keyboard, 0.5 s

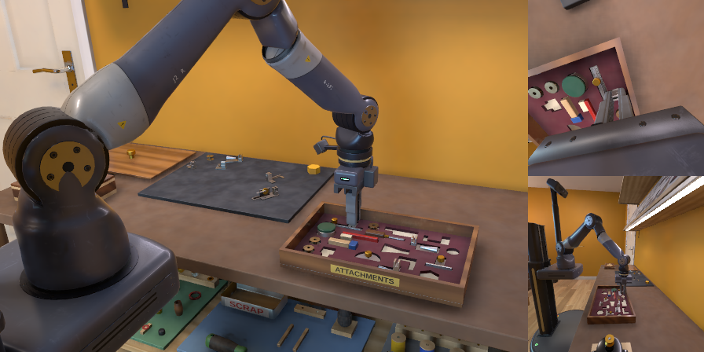R 159 486 938, 0 100 0, 47 0 89, 11. Base. Camera 515, -2 38 92, 100 6 0

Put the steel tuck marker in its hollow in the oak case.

> f1 z15
